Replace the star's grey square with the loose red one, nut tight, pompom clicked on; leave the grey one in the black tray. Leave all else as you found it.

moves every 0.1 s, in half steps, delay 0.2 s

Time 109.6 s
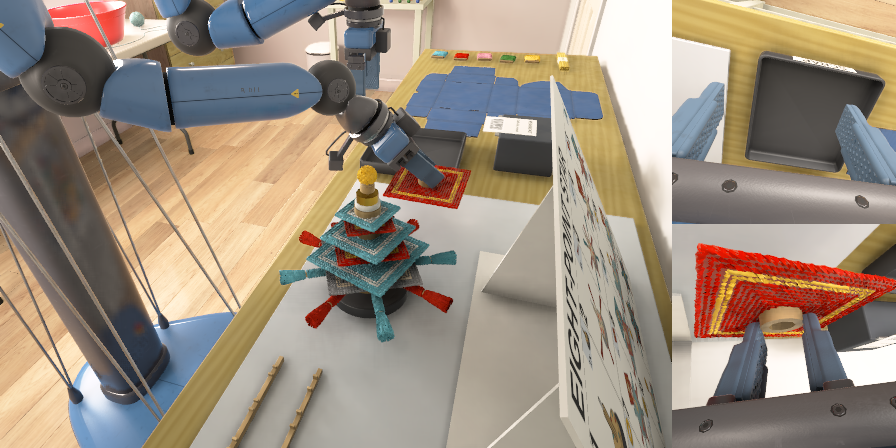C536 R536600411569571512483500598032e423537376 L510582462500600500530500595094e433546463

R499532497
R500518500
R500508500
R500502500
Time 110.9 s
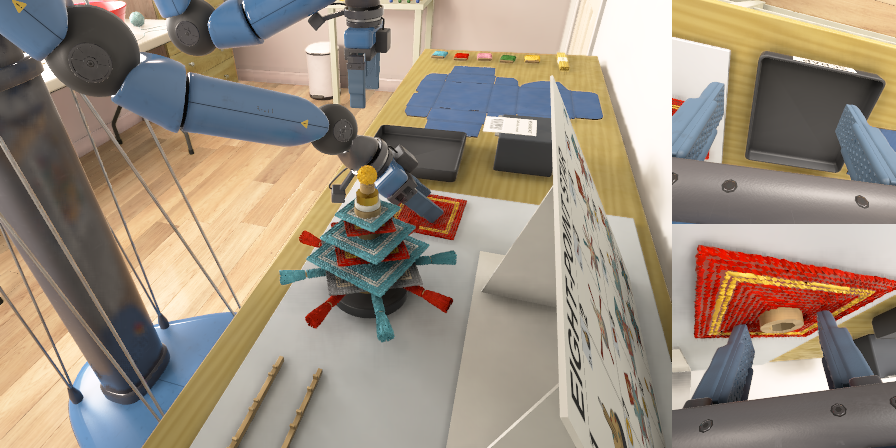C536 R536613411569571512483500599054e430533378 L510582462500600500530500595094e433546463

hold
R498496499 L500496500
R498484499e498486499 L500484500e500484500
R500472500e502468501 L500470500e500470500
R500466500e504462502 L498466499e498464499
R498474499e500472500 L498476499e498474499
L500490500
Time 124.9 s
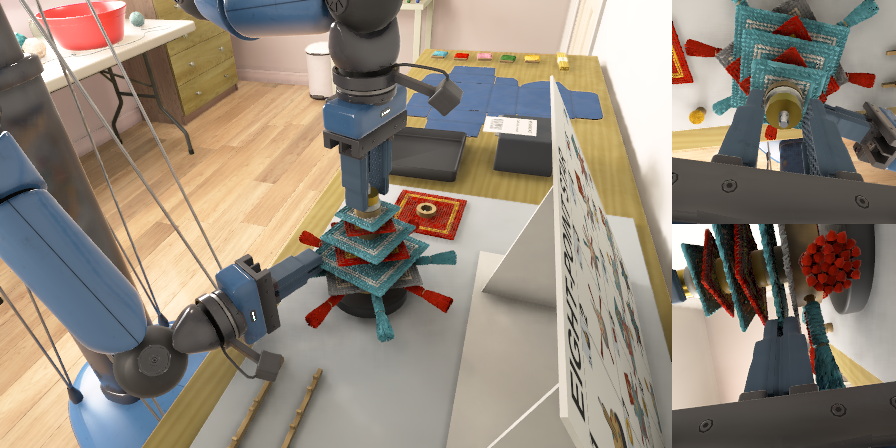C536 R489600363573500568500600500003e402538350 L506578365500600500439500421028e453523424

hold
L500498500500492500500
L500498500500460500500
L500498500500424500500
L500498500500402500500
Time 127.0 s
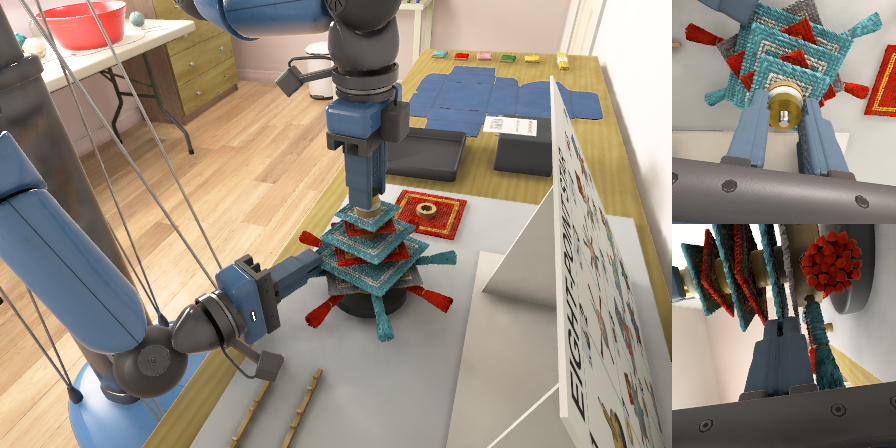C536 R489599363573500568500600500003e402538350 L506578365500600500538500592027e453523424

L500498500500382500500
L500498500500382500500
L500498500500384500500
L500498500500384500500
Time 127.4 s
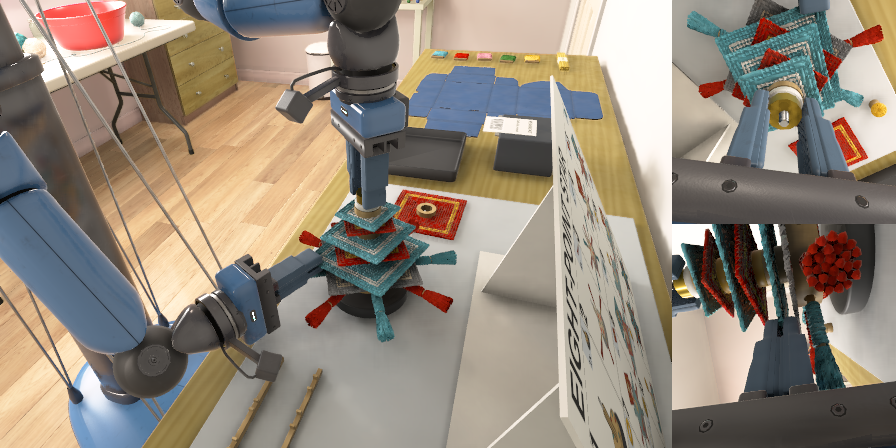C536 R489599363573500568500600500003e402538350 L506578365500600500461500592027e453523424

L500498500500382500500
L500498500500382500500
L500498500500388500500
L500498500500410500500
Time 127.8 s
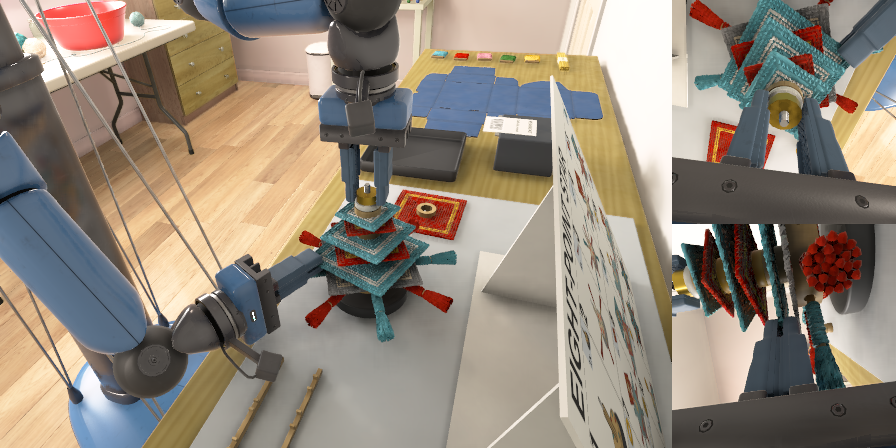C536 R489599363573500568500600500003e402538350 L506578365500600500401500516027e453523424

L500498500500438500511
L500498500500468500500
hold
hold
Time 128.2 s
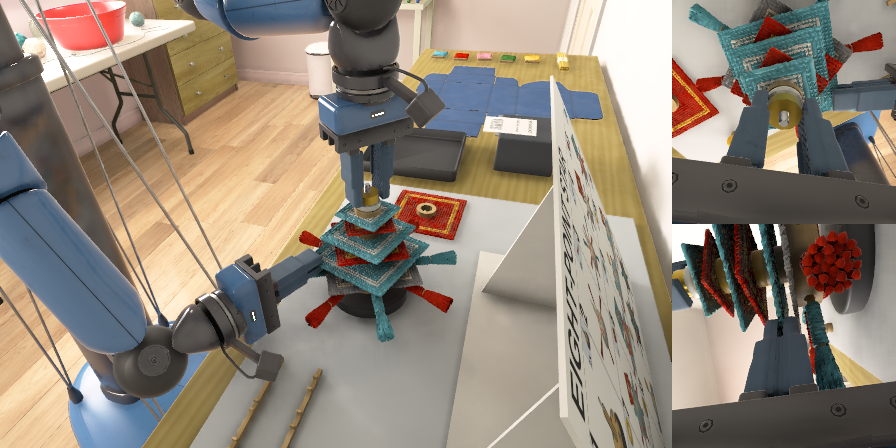C536 R489599363573500568500600500003e402538350 L506577365500600500411500454027e453523424

L499500502500500500500
hold
hold
hold
L500498500500538500500
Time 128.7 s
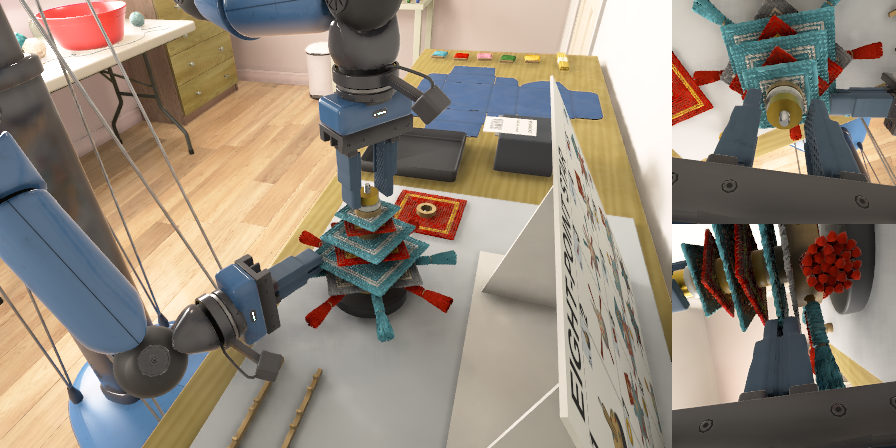C536 R489599363573500568500600500003e402538350 L507577365500600500416500447038e453523424

L500498500500580500500
L498500499500602500500
L498500499500612500500
L500500500500616500500
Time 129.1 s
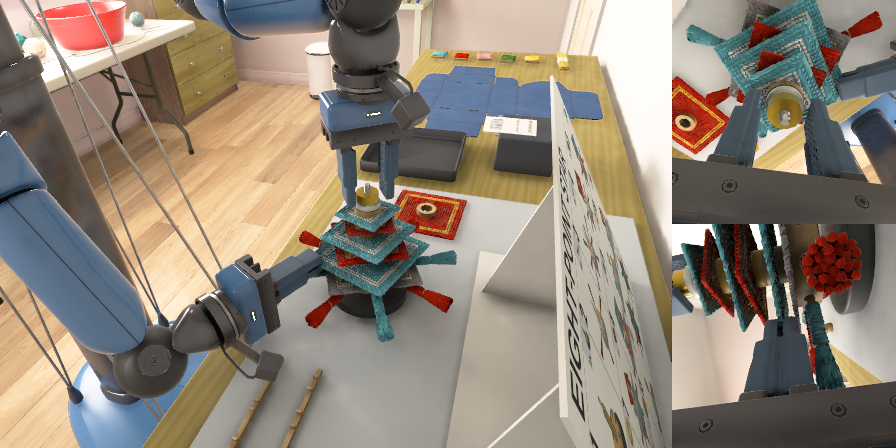C536 R489599363573500568500600500003e402538350 L507577365500600500404500474038e453523424

L500500500500616500500
L499498502500618500500
L499498502500618500500
L500500500500618500500
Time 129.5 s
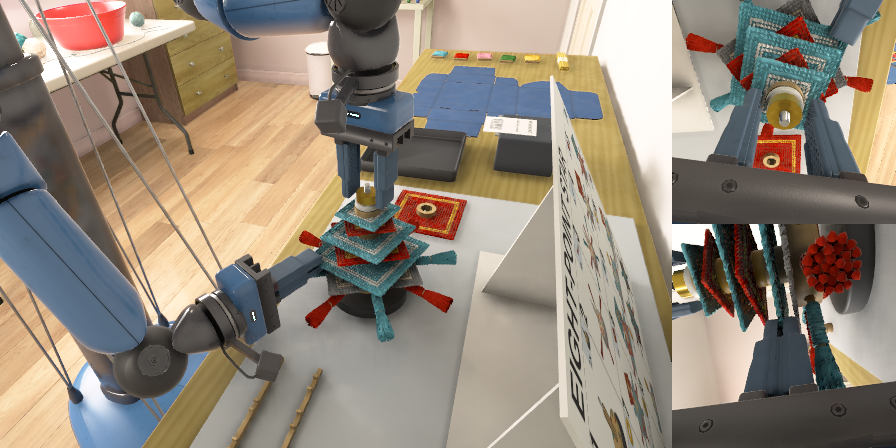C536 R489599363573500568500600500003e402538350 L507577365500600500424500566038e453523424

L500500500500618500500
L500498500500616500500
L500500500502616501500
L500500500502618501500
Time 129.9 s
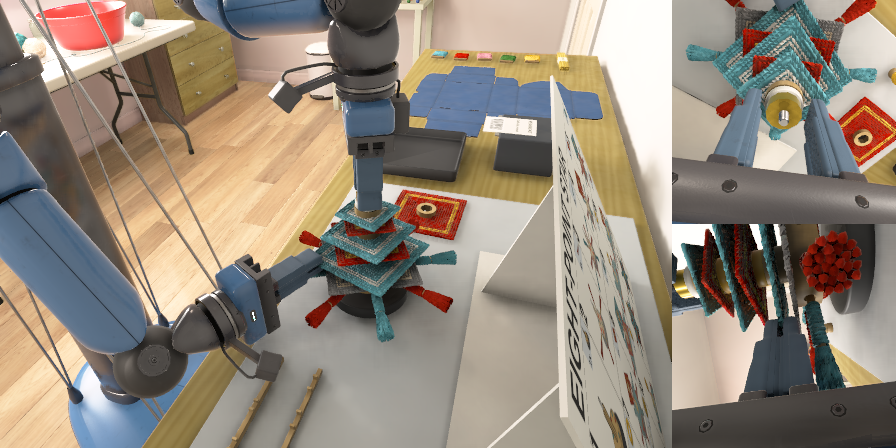C536 R489599363573500568500600500003e402538350 L507577365500600500504500600038e453523424

L500498500500618500500
L499498502500616500500
L497500501500618500500
L498500499500618500500
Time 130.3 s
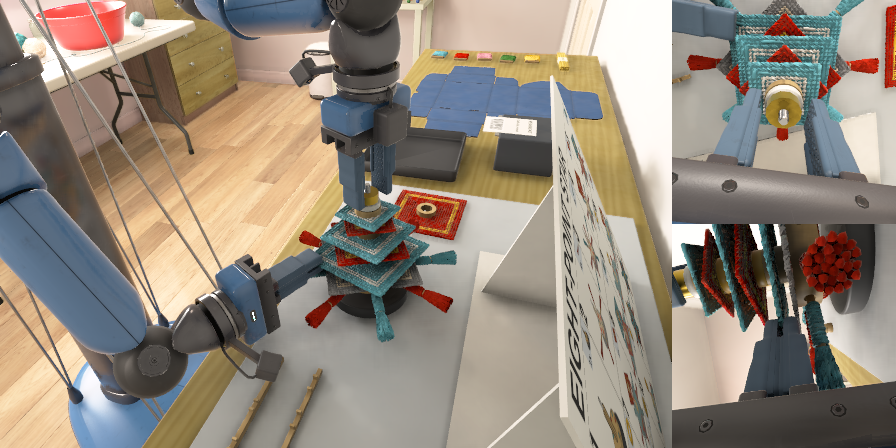C536 R489599363573500568500600500003e402538350 L507577365500600500581500559038e453523424

L500500500500618500500
L500500500500618500500
L500500500500616500500
L500498500500616500500
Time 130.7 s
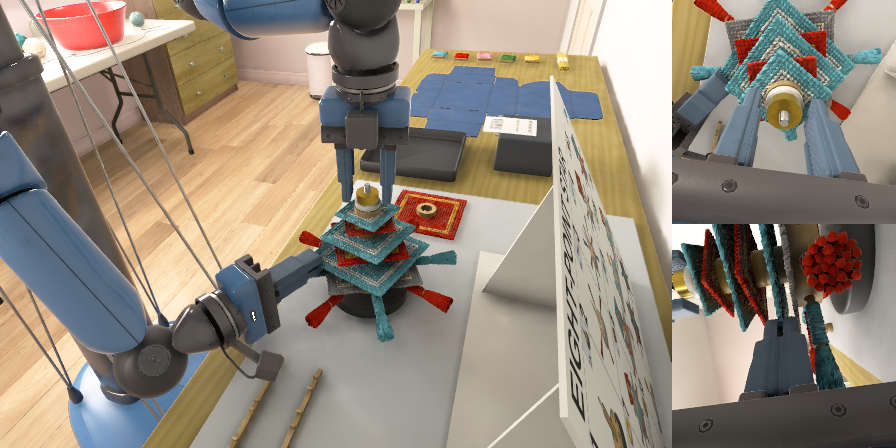C536 R489599363573500568500600500003e402538350 L506577365500600500596500473038e453523424

L500498500500618500500
L500498500500618500500
L500500500500616500500
L500500500500616500500
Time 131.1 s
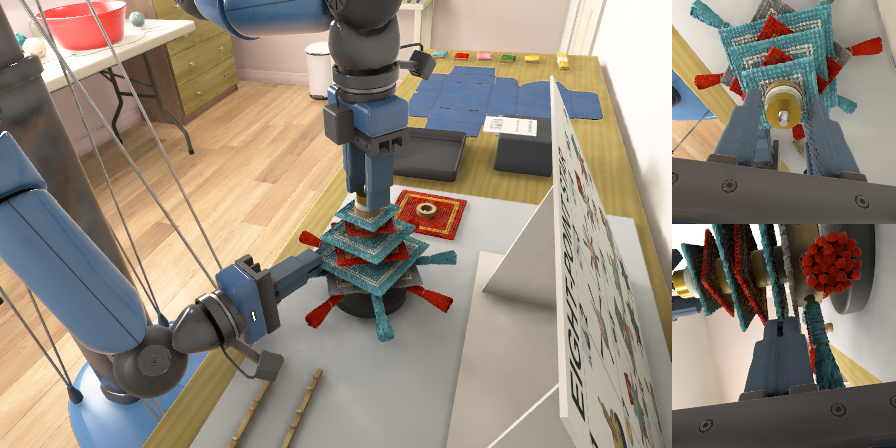C536 R489599363573500568500600500003e402538350 L507577365500600500539500408038e453523424

L499500502500612500500
L499500502500590500500
L500500500500562500462
L500498500500532500500
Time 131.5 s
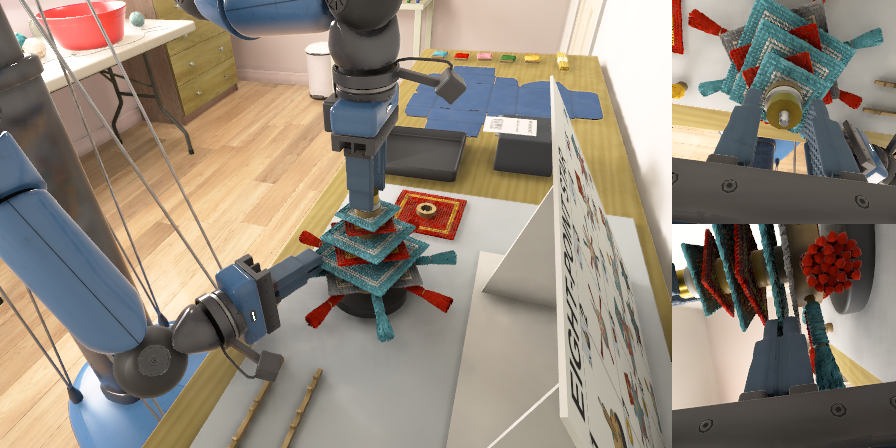C536 R489599363573500568500600500003e402538350 L507577365500600500465500406038e453523424

L498498499500510500500
hold
hold
hold
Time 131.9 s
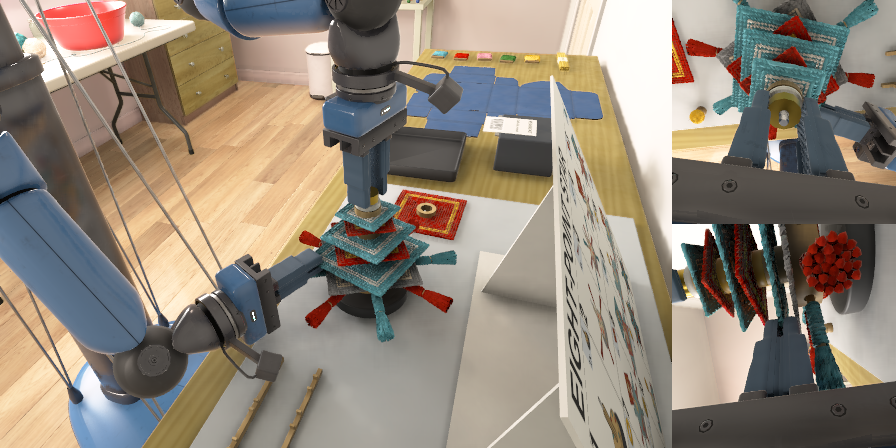C536 R489599363573500568500600500003e402538350 L507577365500600500439500421026e453523424

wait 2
L500500500500462500500
L500500500500422500500
L500500500500400500500
L500500500500388500500
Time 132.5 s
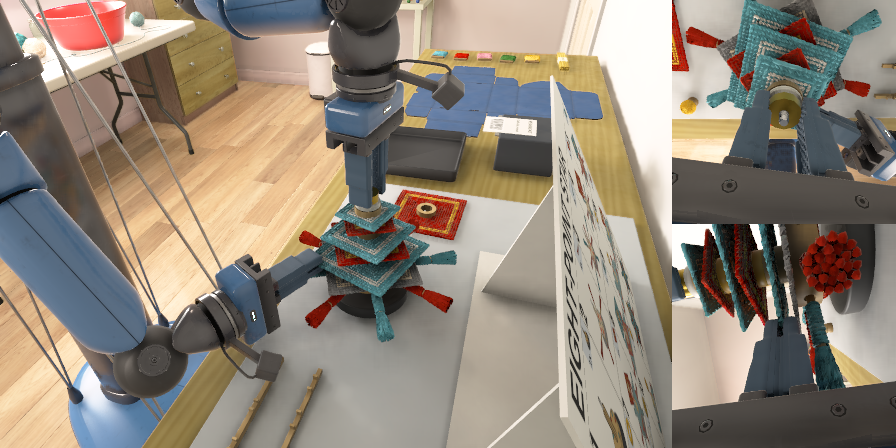C536 R489599363573500568500600500003e402538350 L507577365500600500456500410025e453523424

L500500500500382500500
L500500500500382500500
L500500500500384500500
L500500500500384500500
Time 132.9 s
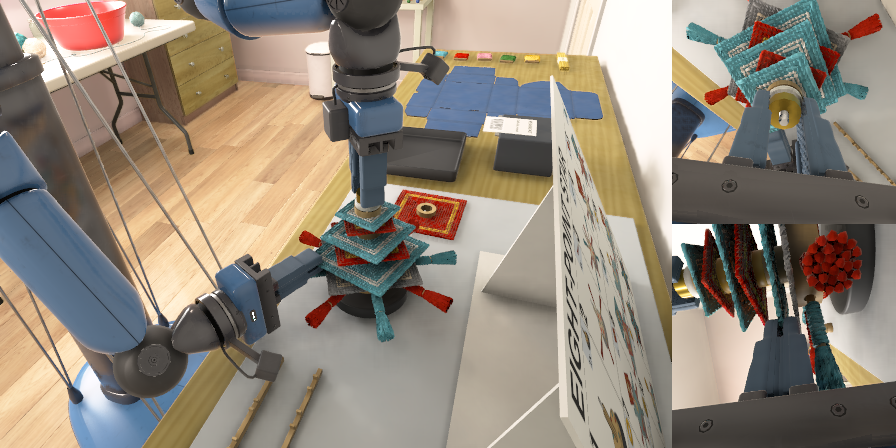C536 R489599363573500568500600500003e402538350 L507577365500600500539500408025e453523424

L500500500500382500500
L500500500500382500500
L500500500500382500500
L500500500500382500500
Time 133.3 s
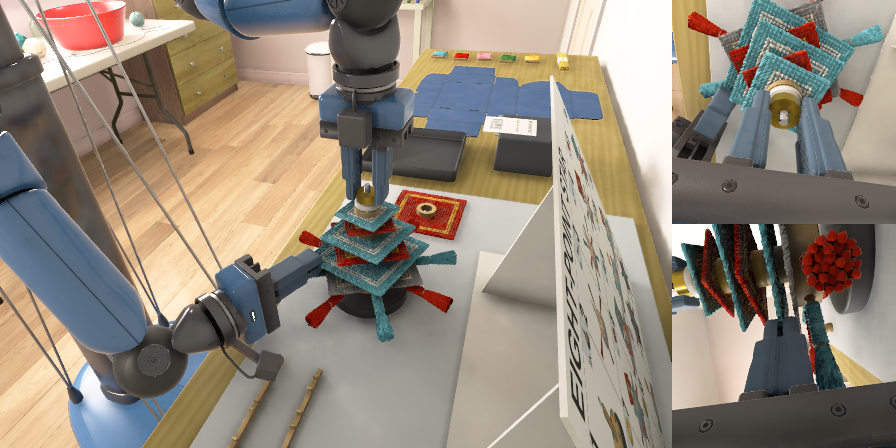C536 R489599363573500568500600500003e402538350 L506577365500600500593500462025e453523424

L500500500500382500500
L500500500500382500500
L500500500500382500500
L500500500500384500500
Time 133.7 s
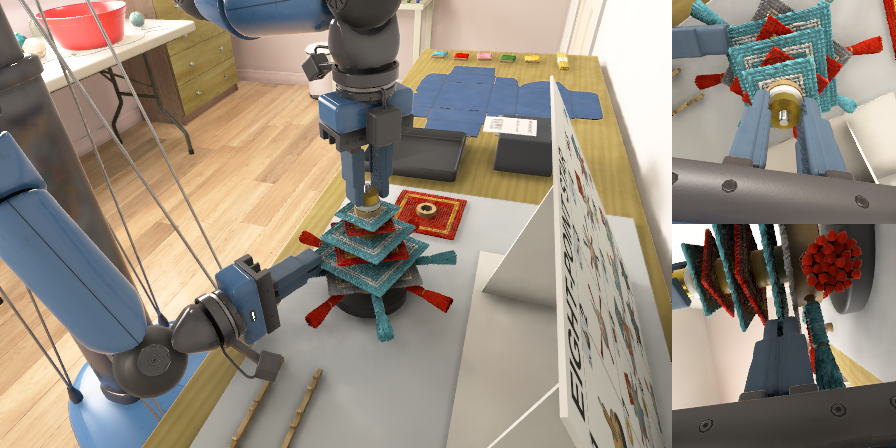C536 R489599363573500568500600500003e402538350 L506577365500600500581500558025e453523424

L500500500500384500500
L500500500500382500500
L500500500500382500500
L500500500500384500500
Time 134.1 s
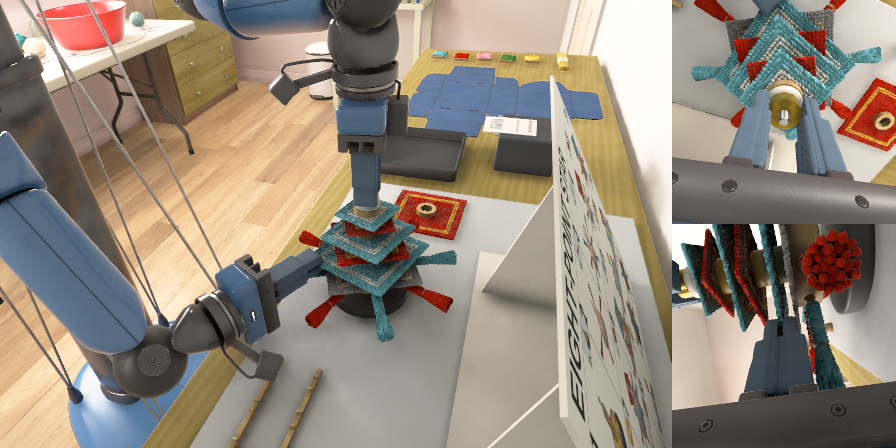C536 R489599363573500568500600500003e402538350 L506577365500600500517500599025e453523424

L500500500500384500500
L500500500500382500500
L500500500500382500500
L500500500500382500500
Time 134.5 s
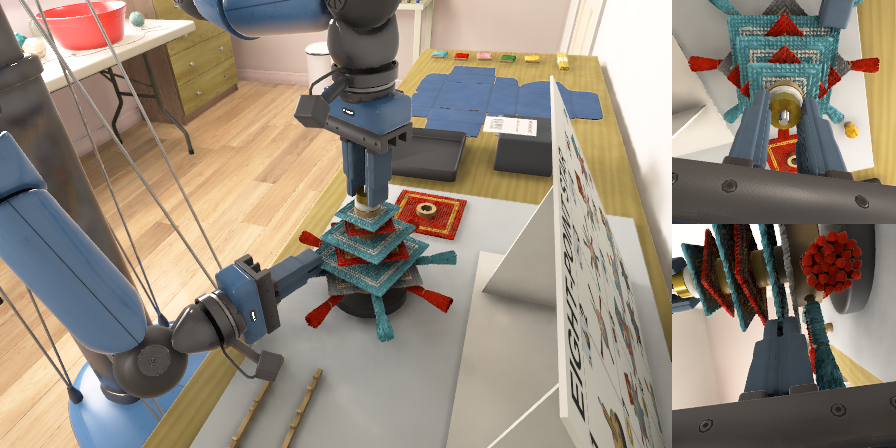C536 R489599363573500568500600500003e402538350 L506577365500600500425500567025e453523424

L500500500500382500500
L500500500500388500500
L500500500500410500500
L500500500500438500513
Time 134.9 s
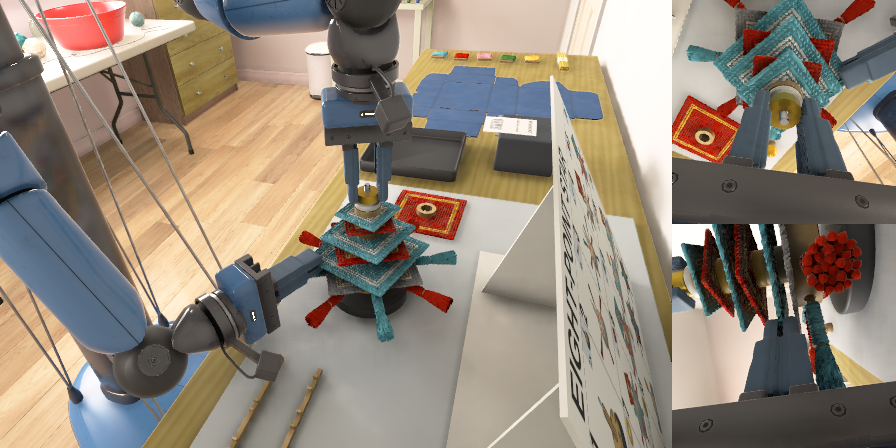C536 R489599363573500568500600500003e402538350 L506577365500600500401500483025e453523424

L500500500500468500500
L500500500500490500500
hold
hold
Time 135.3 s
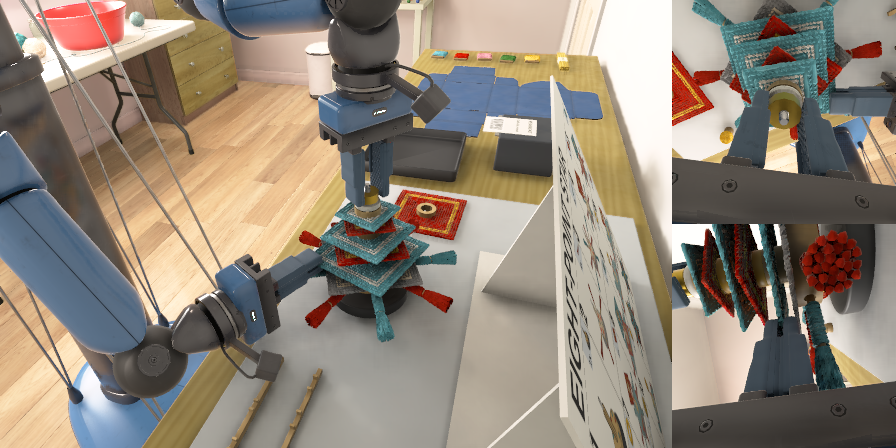C536 R489599363573500568500600500003e402538350 L507577365500600500415500447033e453523424

hold
L499500502500538500500
L499500502500580500500
L500498500500602500500
L500498500500612500500
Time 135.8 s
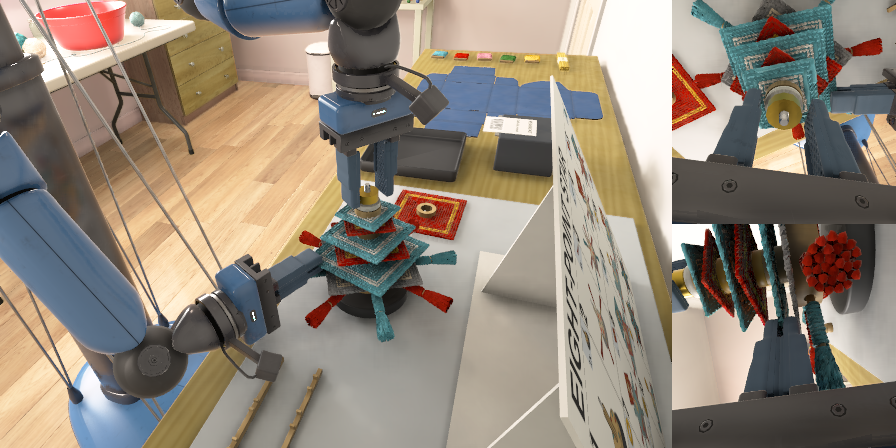C536 R489599363573500568500600500003e402538350 L507577365500600500410500457038e453523424

L500500500500616500500
L500500500500616500500
L500500500500618500500
L500498500500618500500
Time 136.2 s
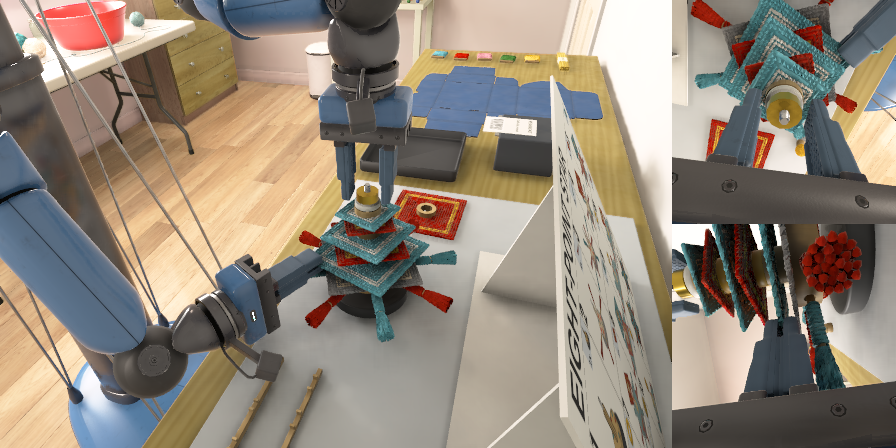C536 R489599363573500568500600500003e402538350 L507577365500600500404500527038e453523424

L497498501500616500500
L497500501500618500500
L500500500502618501500
L500500500502616501500
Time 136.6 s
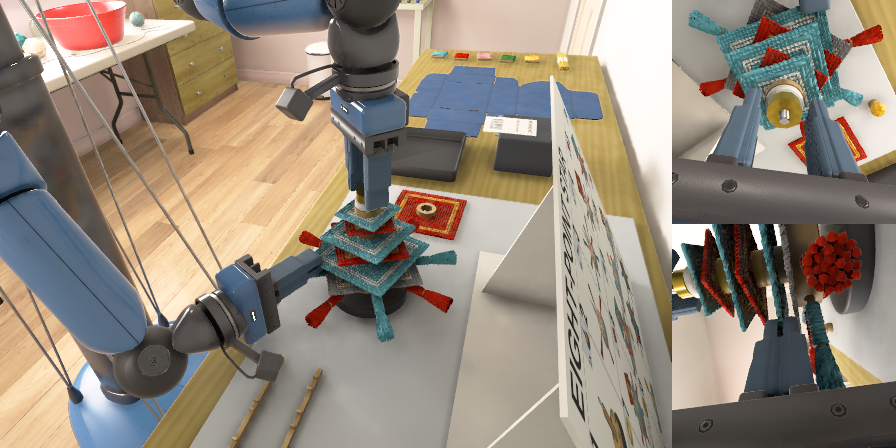C536 R489599363573500568500600500003e402538350 L507577365500600500461500592038e453523424

L500498500500618500500
L500500500500618500500
L500500500500618500500
L500500500500616500500
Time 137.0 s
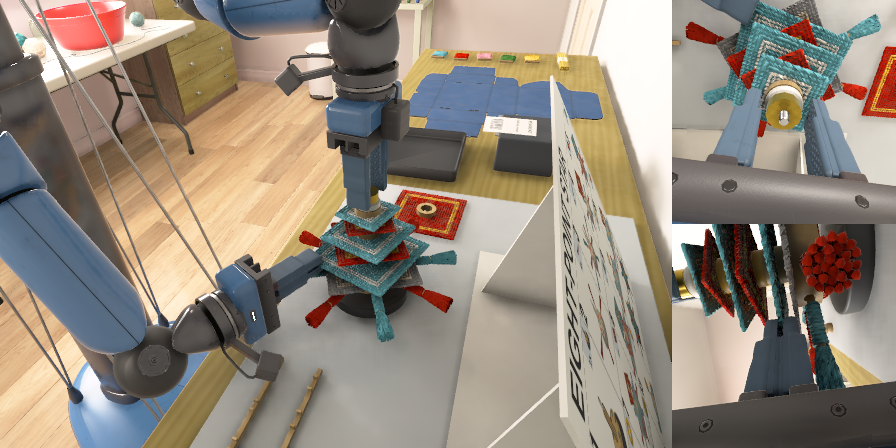C536 R489599363573500568500600500003e402538350 L506577365500600500557500582038e453523424

L500498500500616500500
L500498500500618500500
L500500500500618500500
L499500502500618500500
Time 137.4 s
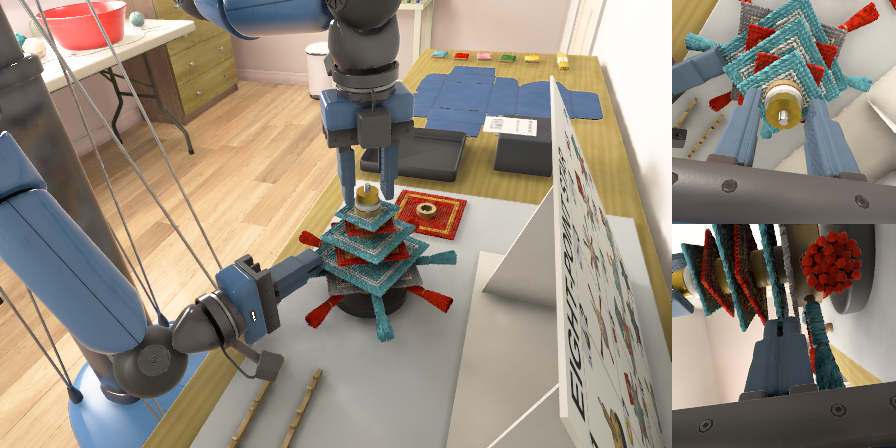C536 R489599363573500568500600500003e402538350 L507577365500600500598500518038e453523424

L499498502500616500500
L500500500500616500500
L500500500500618500500
L498500499500618500500
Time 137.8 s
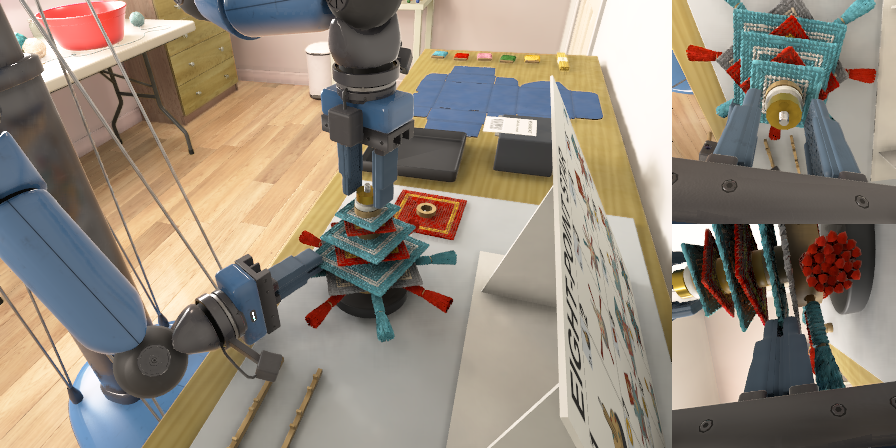C536 R489599363573500568500600500003e402538350 L507577365500600500575500434038e453523424

L498498499500618500500
L500498500500612500500
L500500500500588500500
L500500500500562500462
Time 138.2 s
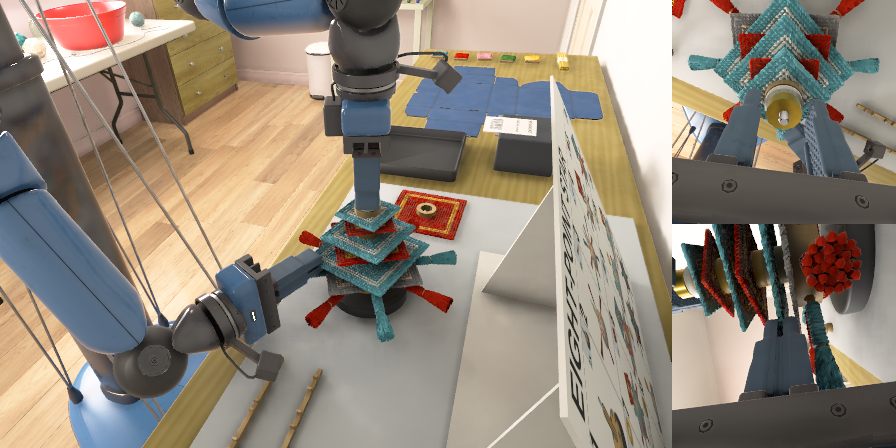C536 R489599363573500568500600500003e402538350 L506577365500600500496500400038e453523424

L500500500500534500500
hold
hold
hold
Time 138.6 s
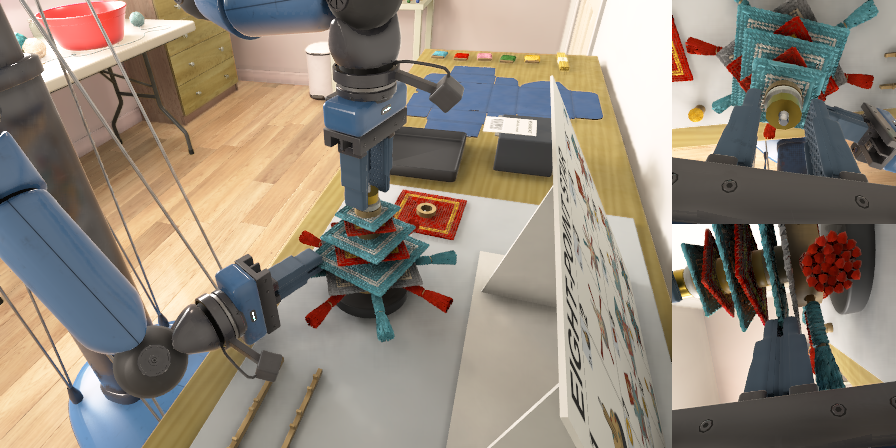C536 R489599363573500568500600500003e402538350 L507577365500600500439500421038e453523424

hold
hold
hold
L499498502500462500500
L499498502500420500500
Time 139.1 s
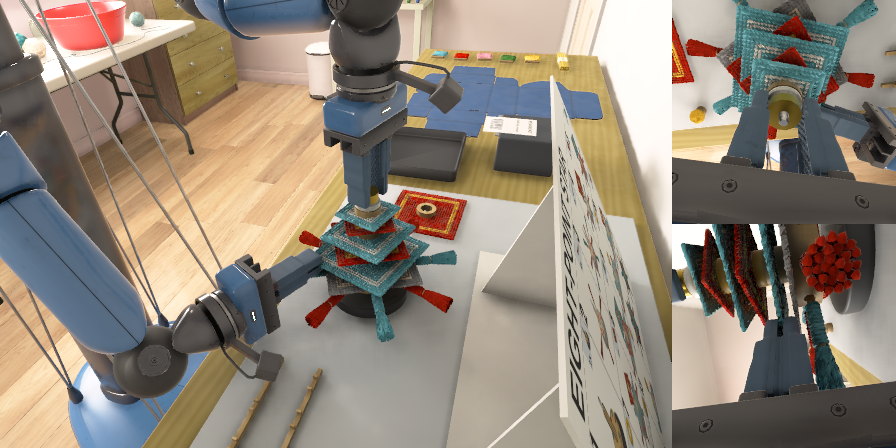C536 R489599363573500568500600500003e402538350 L507577365500600500439500421027e453523424

L499498502500398500500
L499498502500388500500
L499498502500384500500
L498498499500384500500
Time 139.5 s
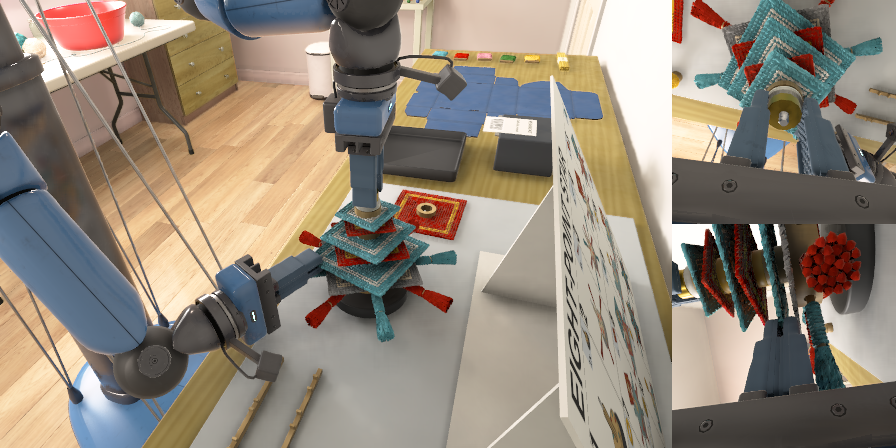C536 R489599363573500568500600500003e402538350 L507577365500600500484500401027e453523424

L498498499501382498500
L498498499501382498500
L500498500500384500500
L500498500500384500500
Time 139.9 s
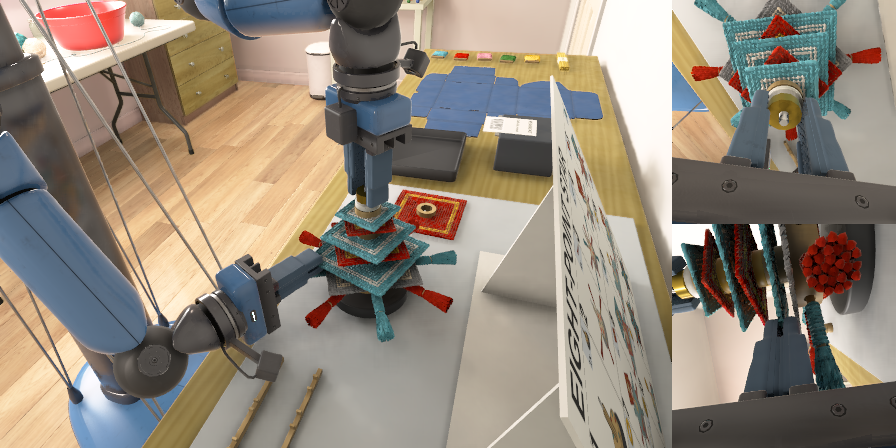C536 R489599363573500568500600500003e402538350 L507577365500600500567500426027e453523424

L500498500500382500500
L500498500500382500500
L500498500500382500500
L500498500500382500500
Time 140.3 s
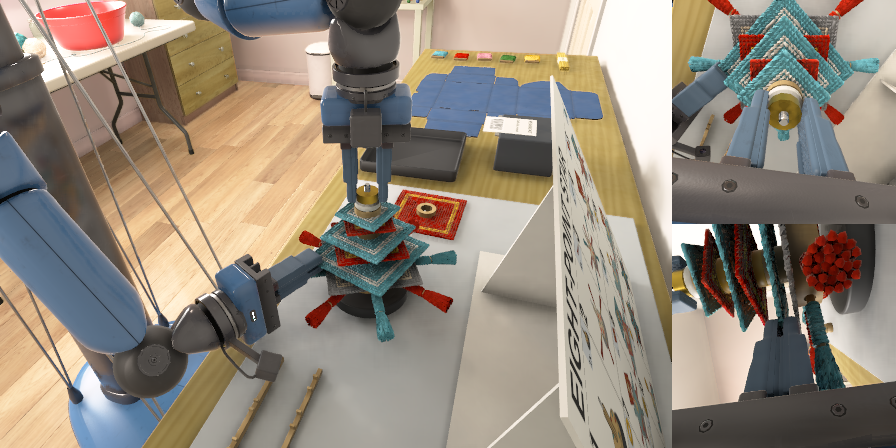C536 R489599363573500568500600500003e402538350 L506577365500600500600500506027e453523424

L500498500500382500500
L500498500500384500500
L500498500500384500500
L500498500500382500500
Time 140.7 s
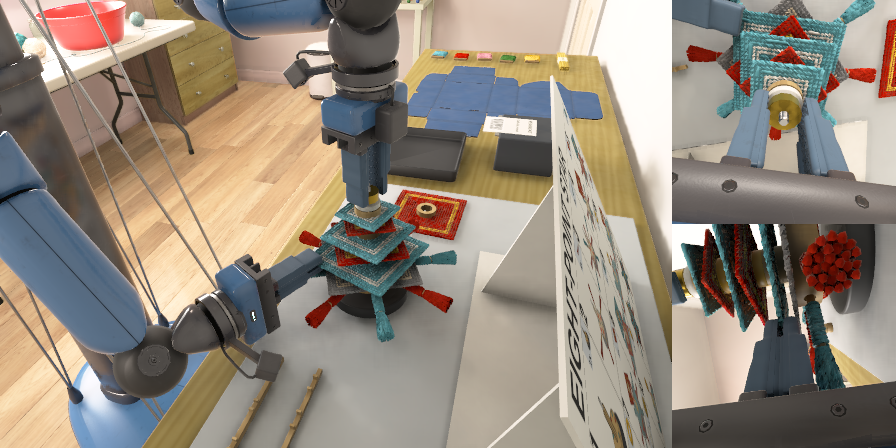C536 R489599363573500568500600500003e402538350 L506577365500600500557500582027e453523424

L500498500500382500500
L500498500500382500500
L502498501500382500500
L502498501500384500500
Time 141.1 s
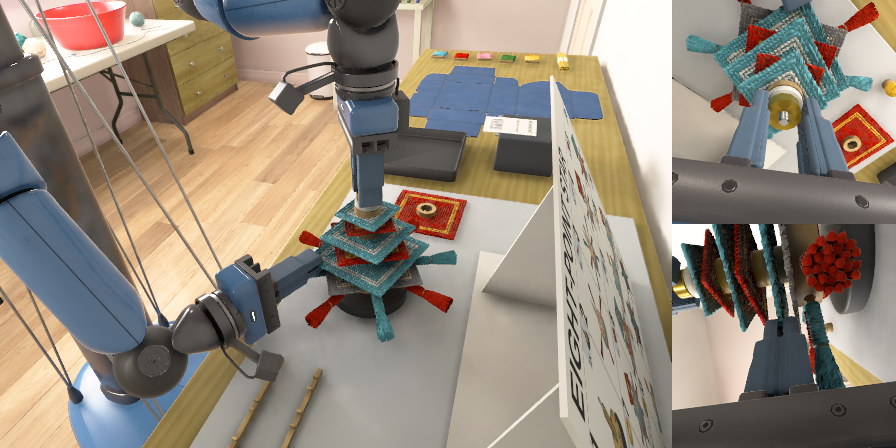C536 R489599363573500568500600500003e402538350 L506577365500600500483500599027e453523424

L502498501500382500500
L499496502500382500500
L499494502500382500500
L499492502500388500500
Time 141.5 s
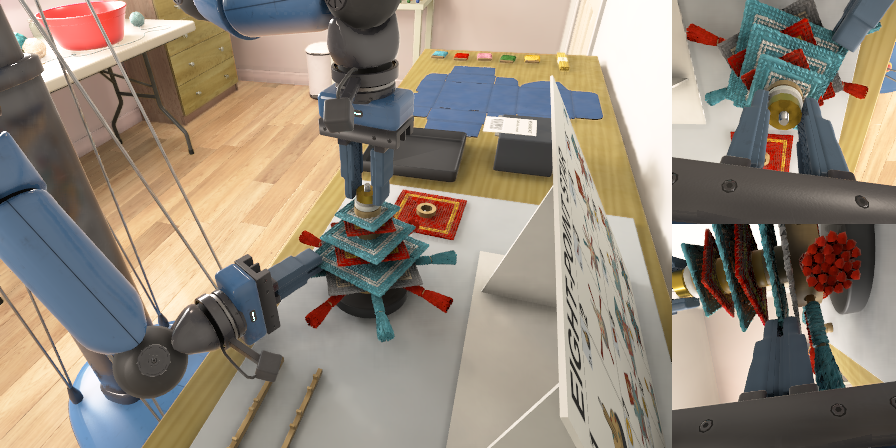C536 R489599363573500568500600500003e402538350 L506577365500600500408500538027e453523424

L499490502500410500500
L499490502500438500500
L499490502500468500500
hold
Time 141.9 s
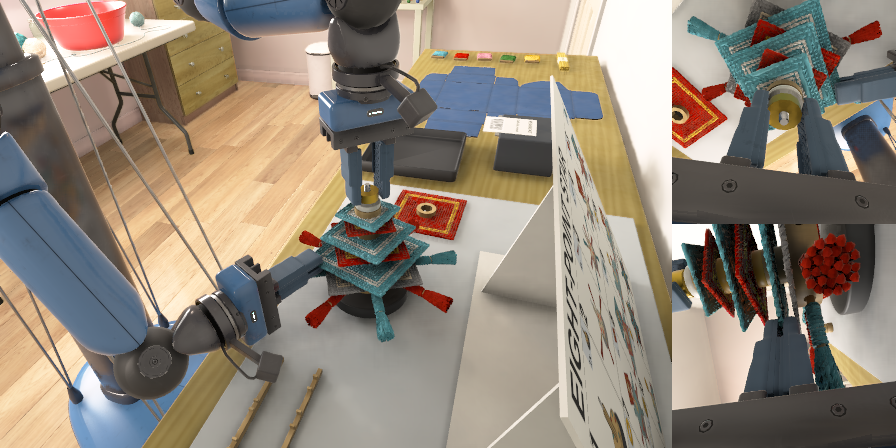C536 R489600363573500569500600500003e403538349 L507577365500600500409500459027e453523424

hold
L499494502
L499498502500500500511
hold
